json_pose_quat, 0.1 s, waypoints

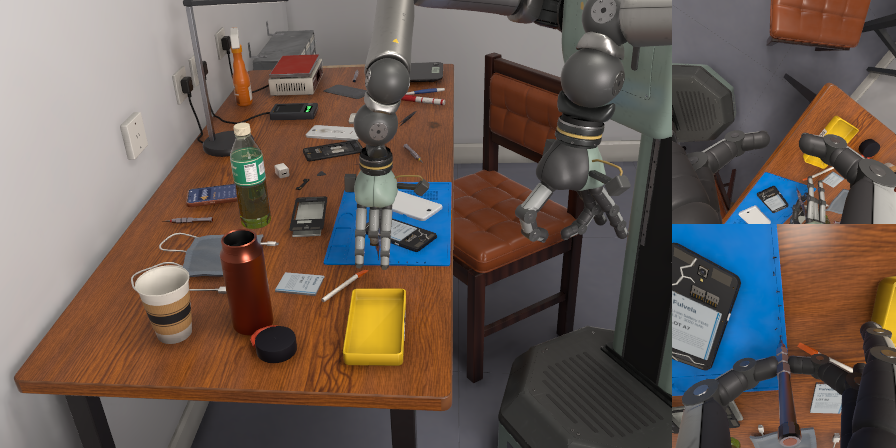R 583 -81 61, 4 -3 -100, 53 85 0, 5, tips 0 -13 129, 23 81 144, 0 10 131, -23 81 144. L 473 288 217, 18 1 -98, 98 -2 18, 26, tips 0 23 129, 23 -102 129, 0 -21 131, -23 -102 129. Base. Camera 1066 996 770, -30 -81 -49, -92 39 -8
{"right": {"position": [0.583, -0.081, 0.061], "rotation": [0.022, 0.274, 0.961, -0.009], "gripper": 0.005, "thumb": [0.000, -0.013, 0.129], "index": [0.023, 0.081, 0.144], "middle": [0.000, 0.010, 0.131], "ring": [-0.023, 0.081, 0.144]}, "left": {"position": [0.473, 0.288, 0.217], "rotation": [0.062, 0.711, 0.698, 0.068], "gripper": 0.026, "thumb": [0.000, 0.023, 0.129], "index": [0.023, -0.102, 0.129], "middle": [0.000, -0.021, 0.131], "ring": [-0.023, -0.102, 0.129]}, "base": [0.000, 0.000, 0.000]}

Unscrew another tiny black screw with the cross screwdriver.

{"right": {"rotation": [0.025, 0.270, 0.962, -0.011], "gripper": 0.000, "thumb": [0.000, 0.008, 0.113], "index": [0.023, 0.082, 0.144], "middle": [0.000, -0.023, 0.100], "ring": [-0.023, 0.082, 0.144]}, "left": {"rotation": [0.064, 0.710, 0.698, 0.063], "gripper": 0.027, "thumb": [0.000, 0.024, 0.129]}}
